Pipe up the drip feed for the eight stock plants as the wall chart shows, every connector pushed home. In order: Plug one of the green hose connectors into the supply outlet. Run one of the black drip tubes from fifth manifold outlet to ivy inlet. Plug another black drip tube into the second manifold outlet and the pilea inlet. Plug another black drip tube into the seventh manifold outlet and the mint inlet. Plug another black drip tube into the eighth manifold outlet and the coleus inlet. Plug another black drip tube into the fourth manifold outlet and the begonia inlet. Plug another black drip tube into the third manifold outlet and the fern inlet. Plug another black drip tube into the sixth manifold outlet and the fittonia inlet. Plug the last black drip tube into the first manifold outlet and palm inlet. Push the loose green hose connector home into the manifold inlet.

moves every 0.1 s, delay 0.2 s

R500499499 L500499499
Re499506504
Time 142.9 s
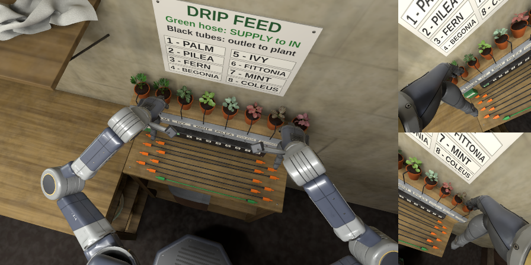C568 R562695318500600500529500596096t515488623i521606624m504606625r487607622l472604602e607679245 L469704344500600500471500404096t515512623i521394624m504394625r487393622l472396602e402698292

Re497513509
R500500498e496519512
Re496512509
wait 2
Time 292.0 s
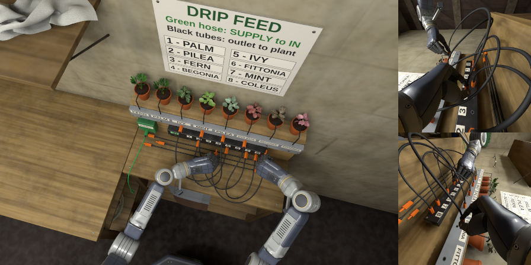C568 R565752326516557580402500520001t515537624i516559624m507545563r490543556l478542551e552762228 L518780337551549571415541533001t515464624i516441625m507455563r490457556l478459551e431777246

hold
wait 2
R500504502 L500503502
R502509506 L501508506
R502511507500501500500 L502511508
R501509507 L502510508
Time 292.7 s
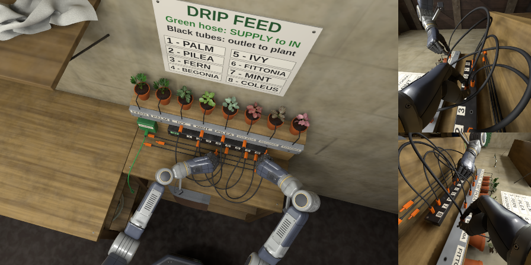C568 R566754327516557580402500520001t515537624i516559624m507545563r490543556l478542551e552762228 L518781337551549571415541533001t515464624i516441625m507455563r490457556l478459551e431777247

R501506506 L501506506
R500501504 L500501504500499500500
R499499501 L500499501
hold
hold
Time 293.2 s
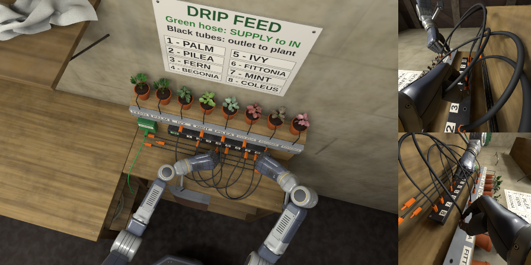C568 R567757331517557580402500521001t515537624i516559624m507545563r490543556l478542551e551762229 L519785341550549571415541532001t515464624i516441625m507455563r490457556l478459551e433775249

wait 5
R500500500500501500500 L499499500
R500500501 L499500501500501500500
R499500502 L500500502
R500499503 L500499502
R500499502 L500499502
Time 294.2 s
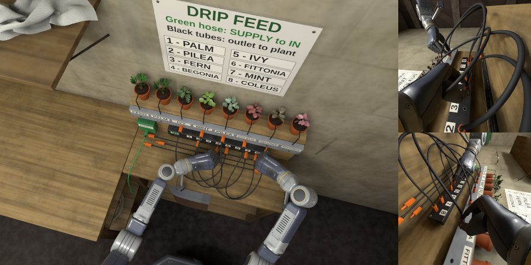C568 R567758331518557580402500522001t515537624i516559624m507545563r490543556l478542551e551761229 L519785342551549571415541533001t515464624i516441625m507455563r490457556l478459551e434774249

R500499502 L500499502
R500498502 L500498502
R500498502 L500498503
R500498502 L499498503
R501498503 L499498504
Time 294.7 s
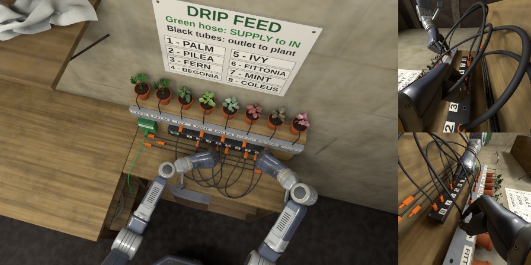C568 R567757333517557580402500521001t516537624i516559624m507545563r490543556l478542551e552760230 L520785344551549571415541533001t516464624i516441625m507455563r490457556l478459551e435772251

R501498503 L499498505t501484494
R501499503t501514495 L499498505
R501500503
hold
hold
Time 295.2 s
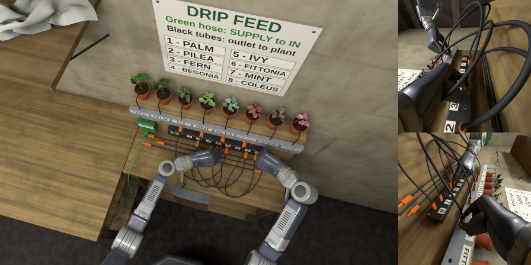C568 R568757334517558580402500521001t516537624i516559624m507545563r490543556l478542551e552758231 L520785345551549571415541533001t516463624i516441625m507455563r490457556l478459551e435771252

hold
hold
R500498501
Rt502524489i505476489r500500501 Lt502474489i504526488m500501501
R501498502t504535481i507466481 L499499504t504463480i507537478
R502499504t504536480i507465480 L499499506t504462479
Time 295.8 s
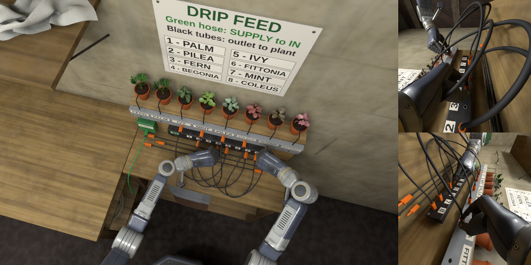C568 R567757334517558580402500521000t516537624i516559624m507545563r490543556l478542551e552758231 L520785345551549571415541533000t516463624i516441625m507455563r490457556l478459551e435771252

R503499505i508464479r500500499 L498499507i507537477
R503499506 L498499508m500499499
R503499507 L499499510
R504500508 L499499511
R504500509 L499499511
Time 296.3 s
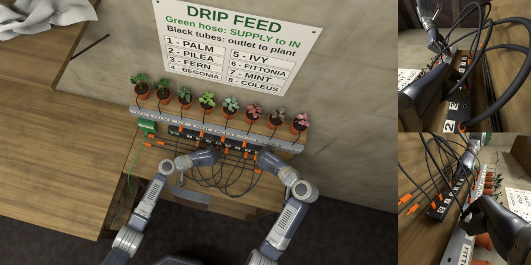C568 R568757335517558580402500521000t516539623i516559624m507545563r490543556l478542551e552757232 L520785345552549570415541534000t516462623i516441625m507455563r490457556l478459551e436770253

R504500509 L499499510
hold
R503499506
L498499508
hold
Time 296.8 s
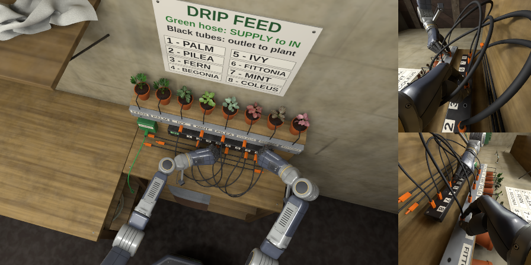C568 R568757336517558580402500521000t517539623i516559624m507545563r490543556l478542551e553755233 L520785347552549570415541534000t516462623i516441625m507455563r490457556l478459551e437769255

hold
R502499503 L499499505
R500499501 L500499501
R499499499 L499499499
R499499497t504535480i507465480r500501500 L498499497
R499499497 L498499497
hold
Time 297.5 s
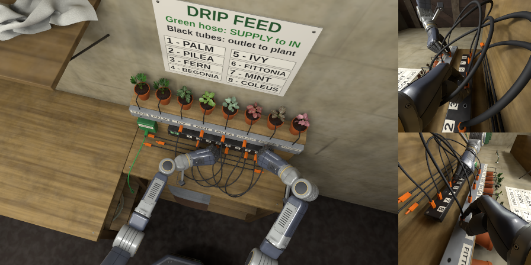C568 R568757336517558580402500521000t516538623i516559624m507545563r490543556l478542551e552757232 L520785346551549571415541533000t515462623i516441625m507455562r490457556l478459551e436770254

hold
hold
R500499502 L499499502
R501499505t504528486i505472486 L500499505t504471486i505530485
R501499503t501510497i502490497 Lt501490497i501511497
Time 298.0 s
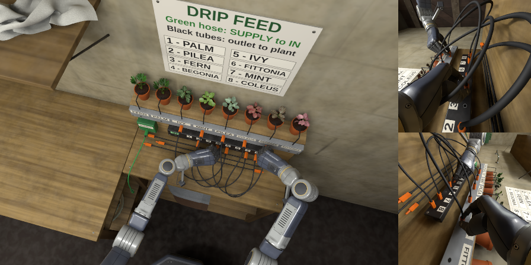C568 R568757336517558580402500521000t516538623i516559624m507545563r490543556l478542551e552757232 L520785346551549571415541533000t515462623i516441625m507455562r490457556l478459551e436770253

R500499501t499499500i499501500 L499499501t500501500i500499500
R500500500t499498500i499502500 L499499500t499502500i499498500
R499499499t499497500i499503500 L499498499t500503500i500497500
R498494496 L498494497t500504500i500497500
R497489492t500498500 L497489493i500497500
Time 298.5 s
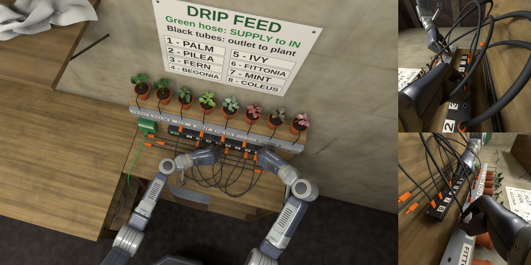C568 R568757336518557580402500522003t516536623i516562625m507545563r490543556l478542551e552757232 L520785347551549571415541533003t515464624i516438626m507455562r490457556l478459551e436770253

R496487487t500496500m500499503r500498502l500499502 L496486487t500504500i500499500m500500502r500501502l500501501
R495486482t500500501i500498501m499498511r500497510l501497508 L494485482t500498501i500505500m499502512r500503510l501502508
R494488478i500497501l501497508 L490485478t500496499i500506498m499502511l501502508
R494491474i500496500 L487486475t502482495i502518494m500501506r500500504l501501504
R494491470t500504499i501495498 L484484473t500496499i500505499m500500502r500500502l500500502
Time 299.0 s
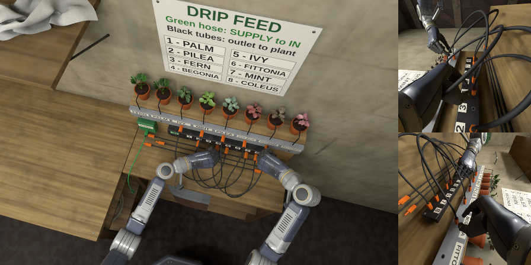C568 R567751330518557580402500522005t515533624i516563626m506543570r490540562l478540556e552759231 L518778341551549571415541533005t515468624i516438626m506457570r490460562l479461556e433774250

R494490467t499501500i500498500 L481481471t501488496i502511496m500500499r500499499l500500499
R494488465 L478477470t499506502i499494502m500500501r500500501l500500501e484512484
R494487464 L476474469t500498500i500501500
R495487464 L475473470t500506502i499493502
R496489466 L474475472500500501500i499496502r500500501
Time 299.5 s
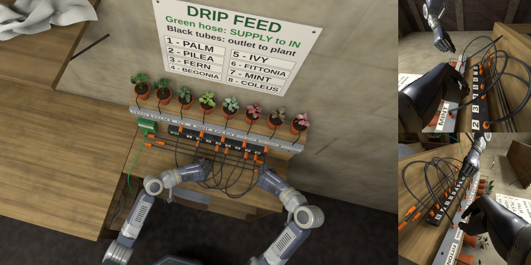C568 R564746313518557580402500522001t515535624i516559626m506543574r490540566l479539560e552766225 L508768325551549571415541533000t515460623i517445624m506457573r490460565l478461559e425782240

R499497473499500500500 L470482480500499503500
R502507480 L465492490500499505500
R506518489498500500500 L460503502501499508500
R509526496 L456512510501498510500
R510530498499501501500 L455515514500498511500
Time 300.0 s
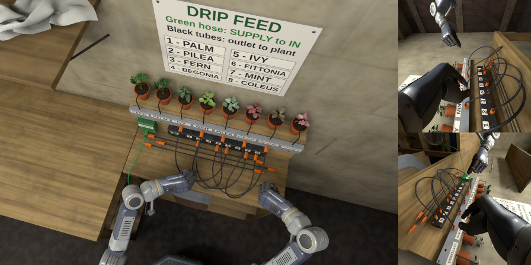C568 R564745298518558580402500522001t515535624i516559626m506543574r490540566l479539560e552771219 L491759314547551572412536532001t515465624i516441626m506457574r490460566l478461559e419786233

R510531498499501501500 L455516514500498512500
R511531498498501500500 L454516514501497512500
R511531498 L455516514501497511500
R510531499499501500500 L457516514501498511500
R509530501 L460516515501498511500
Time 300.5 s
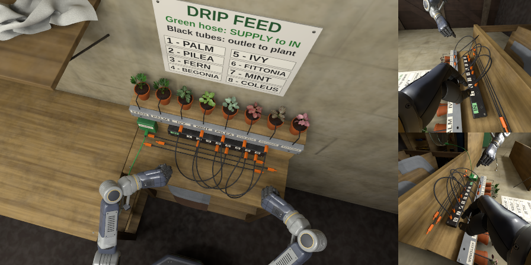C568 R570762297519560577403500523001t515535624i516559626m506543574r490540566l479539560e549777212 L466768322532558575405516528001t516465624i516441626m506457574r490460566l478461559e414785234

R508529508499501500500 L470519518500498508500
R506529516 L481521523500498506500
R503528524 L494524527
R502527530 L505526530
R500524531500500500500 L509525529
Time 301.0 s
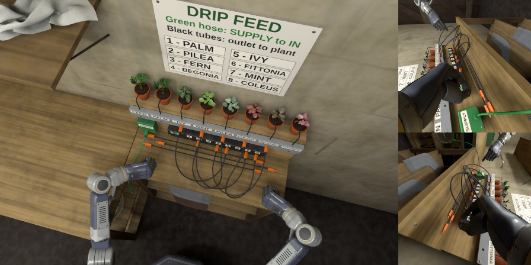C568 R574781304519562576403500525001t515535624i516559626m506543574r490540566l479539560e547779210 L449781335520562576403501525001t516465624i516441626m506457574r490460566l478461559e410782238

R497520529 L508521525
R493516525 L506516521501500500500
R490512522 L506513518
R490510519 L505511515
R491509516 L504510513
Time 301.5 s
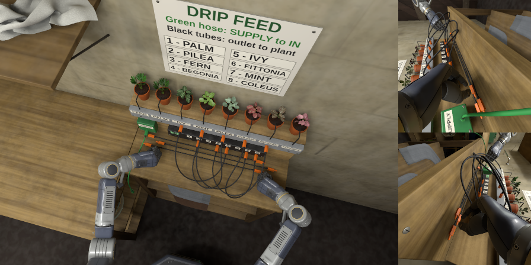C568 R572792320519562576403500524001t515535624i516559626m506543574r490540566l479539560e547775216 L453792349520562576403501525001t516465624i516441626m506457574r490460566l478461559e411778246

R493508512 L503509510
R495507509 L502507507
R497506504i500501500 L501504503
hold
Ri499504501m501501501
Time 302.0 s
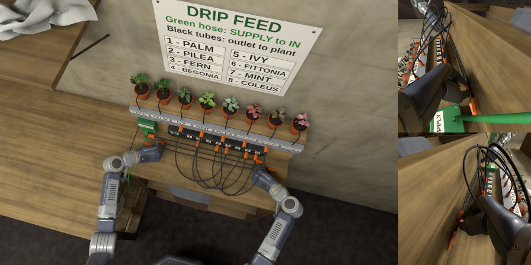C568 R569796326520561577403500525000t515535624i516556625m506543574r490540566l479539560e547773219 L454797354520561576403501525001t515465624i516441626m506457574r490460566l478461559e412775249

hold
Ri499505501
R498504495i499505501 L500501497
R497505490i499505501 L501501491i500500499
R496505482i499505501 L503501484
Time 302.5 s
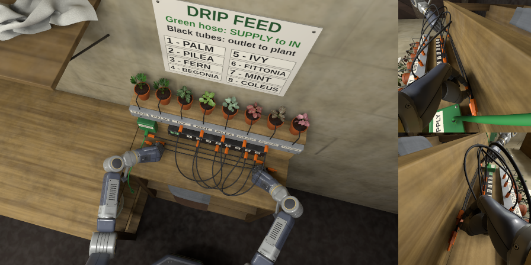C568 R570796326520561577403500525000t515535625i516557625m507544575r490540566l479539560e547773219 L454797354520561576403500525001t515465624i516441626m506457574r490460566l478461559e412775249

R496505474i499505501 L505501478
R497506469m499499499 L508501474
R499506466 L510501472t502498500i500499500
R500506464i500498500 L512500470t501494498i500503499m500500499r500500499
R500506465i500496499 L512500470t502490497i501507498m500500497r500500497l501500497
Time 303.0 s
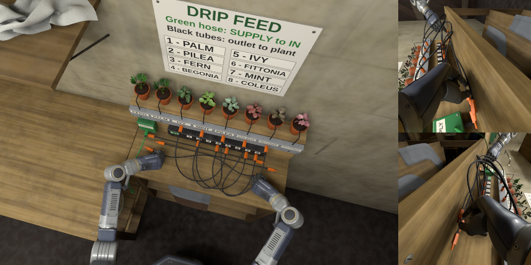C568 R569795314520561577403500525004t515535624i515564626m506544574r490540566l479539560e543780210 L457797342520561577403500525002t514466624i516442625m506457574r490460566l478461559e413782239

R500505466i501495499 L511501472t502489496i501509497
R499506467i501494499 L510500473t501491497i501508497m500500497r500500497
R499506471i501495499 L509500476t501495499i501504499m500500497r500500497l501499498
R500506477i501495499 L507500480t501496499m500500497l501499498
R500504485i501495499 L504498487m500500497r500500497l500500498
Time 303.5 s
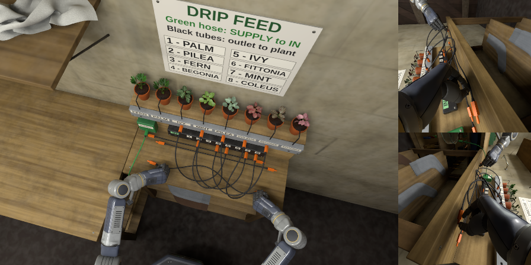C568 R569795298520560577403500525003t515535624i515561626m506543574r490540566l479539560e540785201 L462797329520561577403500525000t515458622i517447623m506457570r490460563l479461556e415787229

R500500493 L501495495t500498500i500502500m500500497l500500498
R501497500 L500491500t500500501i499500500m500500497r500499497l500500498
R503494506 L499489503t500507502i499495502m500500503r500500503l500501503
R505492513 L499491507
R506493520i499502500 L500493513m500500504
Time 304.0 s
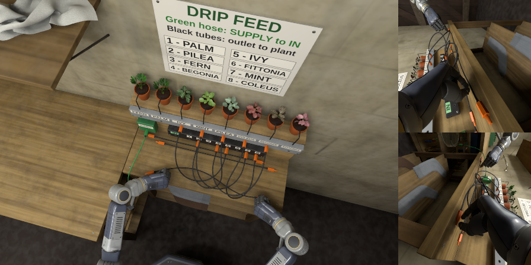C568 R569794295519562576403500525000t515535625i516556625m506543574r490540566l479539560e539786199 L464794325520561576403500525000t515460624i516445624m507457566r490460559l479460554e415788226

R508496527 L503495522m500500502r500500502l500500502
R510497533 L504498530m500500502r500500502
R510498536 L505499534m500500502r500500502l501500502
R510499535 L505499533m500500502r500500502
R509500531 L505500531m500500502
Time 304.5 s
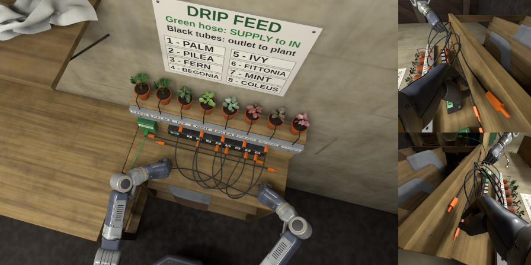C568 R574792310519562576403500524000t515535624i516558625m506543574r490540566l479539560e545781208 L465792337520562576403500525001t515465624i516442626m507457571r490460564l478461558e415784235

R508502528 L505503527m500500502
R506504523 L505505522l500500501
R505505518 L504506518
R504505513 L503506513
R502506509 L502507509
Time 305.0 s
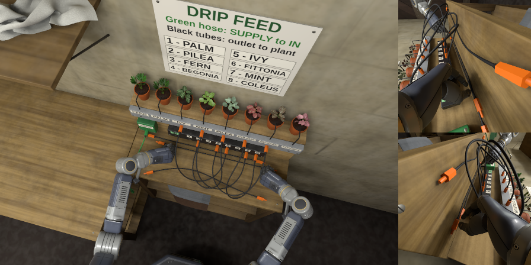C568 R578794326519562576403500524000t515535624i516558625m506543574r490540566l479539560e551770221 L468794353520562576403501525001t515465624i516442626m507457574r490460566l479461560e416776249

R500506502i500501500 L501506502
R498504493t502499500 L499502495
R496503485 L496501487i500499500
R494503478t504499500 L495501480
R493504473t505499501i500501501 L494501477
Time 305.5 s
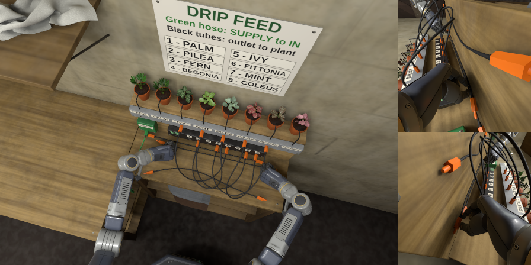C568 R579796328519561577403500525001t512535624i516558625m506543574r490540566l479539560e552767223 L469797355520561576403501525001t514465624i516442626m507457574r490460566l479461560e418774251

R492503470t506500501 L493501475
R491503469 L493501474i499499499
R491504468t507500500 L493501473
R491504469 L493501474t502501500
R492504471t508500500 L493501475
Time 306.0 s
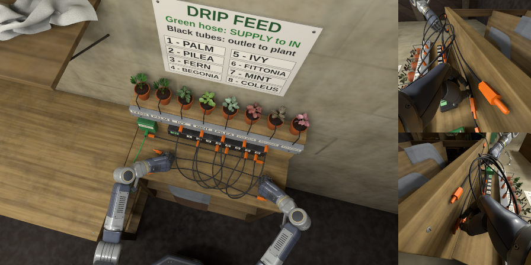C568 R575796314520561577403500525002t512535625i516559626m506543574r490540566l479539560e547777213 L465797342520561577403501525001t514465624i516441625m507457574r490460566l479461560e416781241

R493504475t508500500 L494501478t502500500i500498500
R494504479t509500500i500500499 L495501482t501495499i500503499m500500499r500500499l500499499
R496501486i500499499 L496498488t502489497i502509497m500500497r500500497l500500497
R499498493 L498494496t503484494i503515495l501500497
R502495501t509501500 L498491503t502486495m500500497r500500497l501500497e495496508
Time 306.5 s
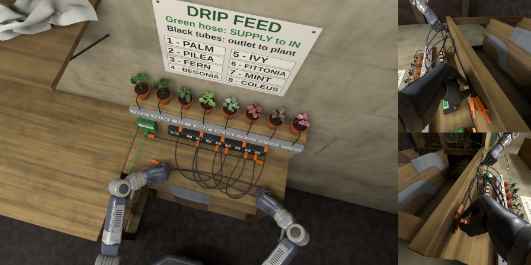C568 R571796301520561577403500525002t513534624i516559625m506543574r490540566l479539560e542784203 L462797330520561577403500525000t514461623i516443624m507456573r490460565l479461559e415787229

R504493508 L497490508t501491496i501508497m500500497r500500497l501499497
R506493516 L497491515t499508502i498494502m500500503r500500502l500500503
R509494524t501499501 L497493524t500508502r500500502l500500503
R512495531t496500500 L497496532i499495502m500500502
R513497535t494500500 L497497536m499500501r500500502l500500501
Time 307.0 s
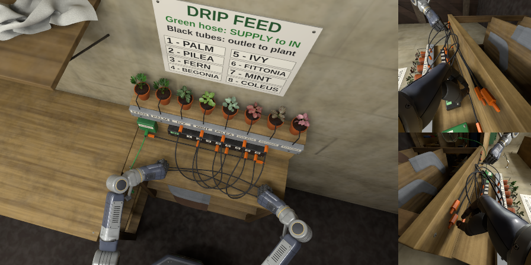C568 R574793308519562576403500525001t522535624i516558625m506543574r490540566l479539560e546780209 L461793337520562576403500525000t515462623i516443624m507457573r490460564l479461558e413783237

R509498528t494500500 L498498528l500500501
R504498512 L499499513
hold
hold
hold
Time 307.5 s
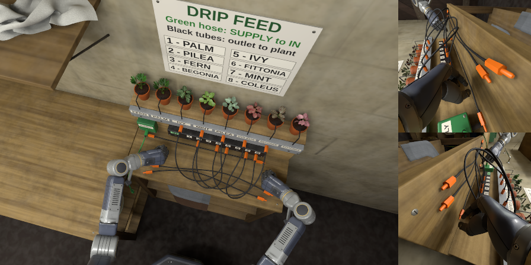C568 R578792320519562576403500524001t515535625i516558625m506543574r490540566l479539560e551773217 L460792349520562576403500525001t515465624i516441625m506457574r490460566l479461559e413777246

hold
hold
R500500500 L500500499
hold
R500500499
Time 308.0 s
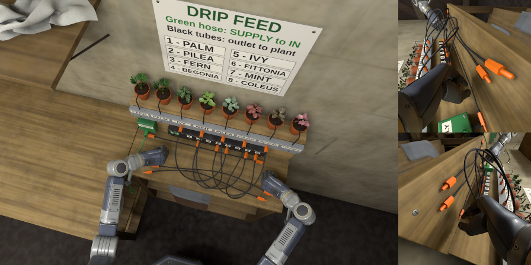C568 R578792319519562576403500525001t515535625i516558625m506543574r490540566l479539560e551773217 L460792349520562576403500525001t515465624i516441625m506457574r490460566l479461559e413778246

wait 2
R501500513 L501500512
R501501525 L501501524
R497502528 L502503525
R492503524 L503504520
R491503518 L503504515
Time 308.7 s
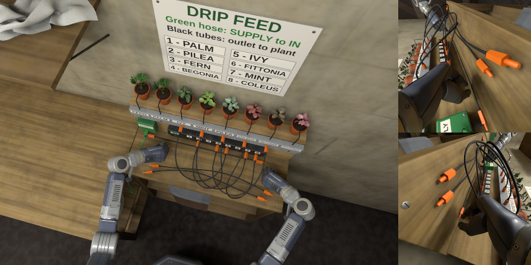C568 R579793327519562576403500524001t515535625i516558625m506543574r490540566l479539560e553767223 L460793356520562576403500525001t515465624i516441625m506457574r490460566l479461559e414772253

R492504514 L503505511
R494506511 L502506508
R495507507 L502506506
R496506498i500502501 L501505498
R496505489i499503502 L500502490
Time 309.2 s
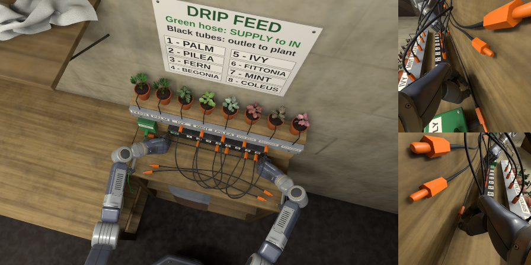C568 R575795336519561576403500525000t515535625i516557625m506543574r490540566l479539560e552762228 L462796363520562576403501525001t515465624i516441625m506457574r490460566l479461559e416768258

R496505480i499505502 L501501483
R496505474 L504501478
R496503470 L506501475t501500501
R497500469 L506501472
R497499469 L506501472i499499501
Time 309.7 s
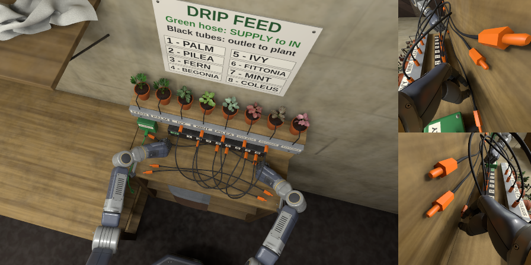C568 R574797330519562576403500525002t515535625i515560626m506543574r490540566l479539560e550769223 L463797358520561577403500525001t514465624i516442625m506457574r490460566l479461559e416773253

R497500469i500501499 L506501473
R498500471i500500499 L505501474
R498499474i500499500 L504501475t502500500
R497499479i500499500 L504501479
R498499484 L503501483i500499500
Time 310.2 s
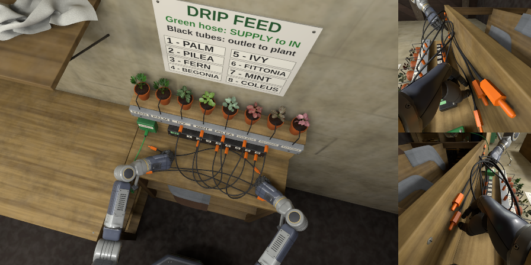C568 R573797313520562576403500525002t515535625i516560625m506543574r490540566l479539560e545779211 L466797344520561577403500525001t514465625i516442626m506457574r490460566l479461559e415781242

R499495491500501500500 L501497488499499500500t502501499
R499491496500502500500 L499493492499498500500i500498499
R498490497500505500500 L498490491500495500500
R497490495500508500500 L497489487500492500500t499500500i500499500
R497492493500511500500 L496491486500489500500i500500501
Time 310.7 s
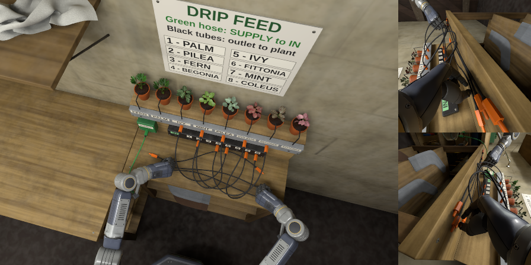C568 R572795306521561576404500527002t515535625i516559625m506543574r490540566l479539560e542783205 L467795336518562577402501522002t516465624i516441625m506457574r490460566l479461559e416785234

R497494493500514500500 L495494487501486500500
R498496494501516500500 L494497490501484500500i500501500
R499498494501517500500 L492498494500483499500
R498500494500518500500 L492499495500483499500
R498500494500518500500 L492500495501482500500
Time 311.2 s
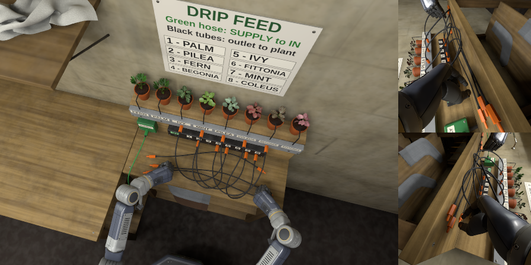C568 R572792302539561568414500550001t515535625i516559625m506543574r490540566l479539560e535787198 L464792330498561579400501497002t515465624i516441626m506457574r490460566l479461559e418789224

R499500493501518500500 L492500496501482500500
R499500493501518500500 L492500496500482500500
R499500494501518500500 L492500496500482500500
R499500494501517500500t500496500i500504500 L492500496501482500500t500504501i499495500
R498500494500517500500t500494500i499507500 L491500495501482499500t500506501i499493500
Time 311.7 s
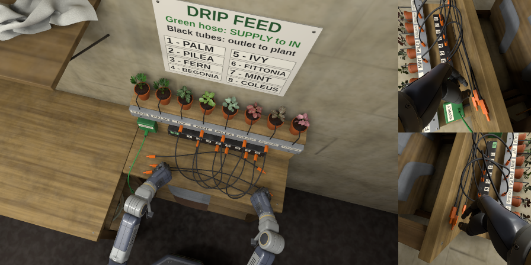C568 R572792299558561553433499574001t515535625i516559625m506543574r490540566l479539560e529790192 L459792328475561575406501467002t515465624i516441626m506457574r490460566l479461559e420790218

R498500493500518500500 L491500495500482499500t500506500i499494500
R499500492500518500500 L491500495500482500500
R500500492501518500500 L491500494500482500500
R500500492501518500500t500499500 L490500494500482500500
R499500492500518500500 L490499494501482500500
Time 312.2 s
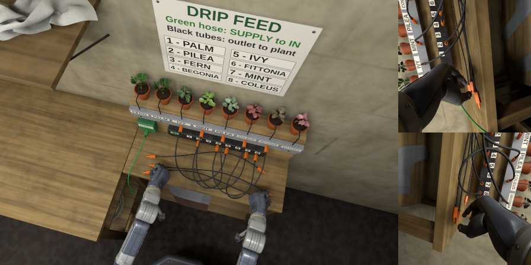C568 R572792295572561531461498592010t515529625i515565625m506543574r490540566l479539560e525791189 L453793326452561562422502437010t515471624i515435626m506457574r490460566l479461559e422790217

R499500492500518500500 L490500494501482500500
R500500492501518500500 L491500495500482500500
R500500492501518500500 L491500496500482500500
R500501494500518500500 L492500497500482500500
R501501498500518500500 L495501499500482499500
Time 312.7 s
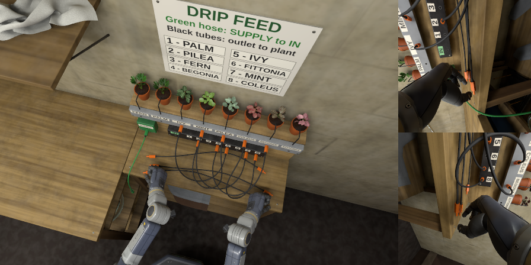C568 R572793290579561506495497600011t515528625i515565625m506543574r490540566l479539560e523790191 L447793322433561543448503415011t515472624i515435626m506457574r490460566l479461559e425790220

R501501501500517500500 L498501501500484499500
R500500501500511500500 L500500501500490500500
hold
hold
R500499498
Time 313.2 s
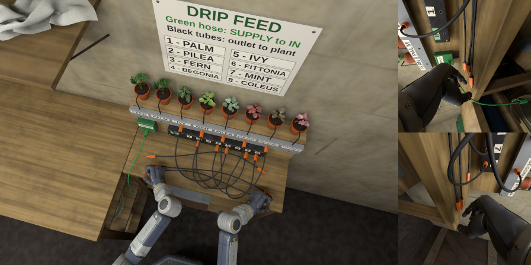C568 R573794288577562483525497597011t515528625i515565625m506543574r490540566l479539560e522788199 L445794321424562522475504403011t515472624i515435626m506457574r490460566l479461559e430787228

hold
hold
R495501504500501500500t500501500i500499500e495498508 L502501501500496500500t500499500i500501500
R489501510499503501500e494495515 L505501503499492500500
R486501512498504501500 L506501504498490501500
